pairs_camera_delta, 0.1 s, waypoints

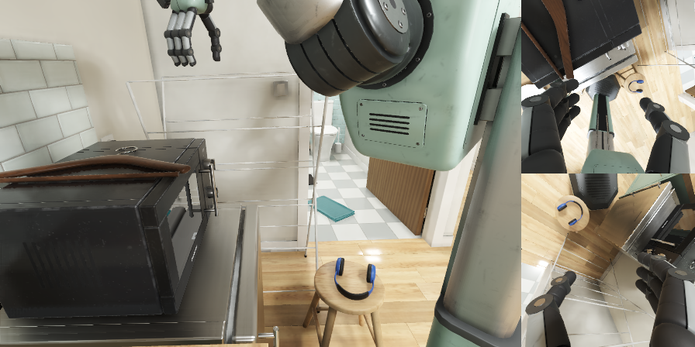R 284 -342 923, -28 95 17, -70 -7 -71, 91, tips 0 -59 145, 23 50 147, 0 50 147, -23 50 147. L -140 -273 632, 5 90 44, 52 -40 76, 91, tips 0 58 146, 23 -51 147, 0 -51 147, -23 -51 147. Camera 1338, -4 -93 -38

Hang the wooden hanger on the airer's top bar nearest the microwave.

R: position x=+11 y=+33 z=+24 rotation rx=-4.8 ry=-2.1 rz=+7.1 grip=-24 thumb thumb_x=+0 thumb_y=+11 thumb_z=+0 index index_x=+0 index_y=-15 index_z=+0 middle middle_x=+0 middle_y=-15 middle_z=+0 ring ring_x=+0 ring_y=-15 ring_z=+0 | L: position x=-59 y=+36 z=+25 rotation rx=+1.1 ry=-5.4 rz=-1.6 grip=-17 thumb thumb_x=+0 thumb_y=-10 thumb_z=-1 index index_x=+0 index_y=+7 index_z=+0 middle middle_x=+0 middle_y=+7 middle_z=+0 ring ring_x=+0 ring_y=+7 ring_z=+0
